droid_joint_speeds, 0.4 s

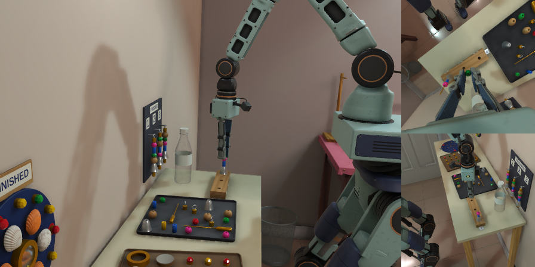R joints 16 36 3 118 -3 26 9, 441 -90 134, 0 1 -100, 32 95 1, 17. Torso joints 390. Base. Camera 341 1151 499, 14 -96 -24, -99 -15 4

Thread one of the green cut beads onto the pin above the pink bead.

[0.42, -0.04, 0.01, -0.28, 0.02, 0.32, -0.37, 1.00, 0.000, 0.000, 0.000, 0.000]
